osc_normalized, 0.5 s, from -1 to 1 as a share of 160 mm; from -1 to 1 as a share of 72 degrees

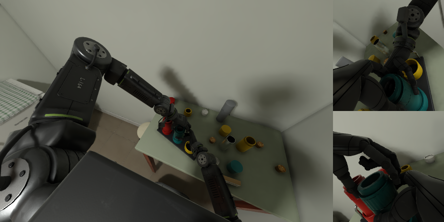R 432 78 90, 6 94 -35, 100 -7 0, 51, tips 13 6 104, 20 69 105, 6 71 105, -9 36 47, -18 35 43. L 433 80 131, 0 1 -100, -27 96 1, 67, tips 13 1 105, 20 -79 105, 5 -79 106, -9 -33 55, -18 -33 50. Base. Head 23 52. Camera 123 29 680, 57 24 -78, 39 -92 0

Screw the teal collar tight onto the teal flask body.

[-0.001, 0.005, 0.000, 0.000, 0.000, 0.000, 0.11, 0.000, 0.000, 0.000, 0.000, 0.000, 0.000, 0.000, 0.000, 0.000, 0.000, 0.000, 0.000, 0.000, 0.000, 0.000, -0.002, 0.007, 0.001, 0.005, -0.004, 0.420, -0.67, 0.000, 0.000, 0.000, 0.000, 0.000, 0.000, 0.000, 0.000, 0.000, 0.000, 0.000, 0.000, 0.000, 0.000, 0.000, 0.000, 0.000, 0.000, 0.000, 0.000]
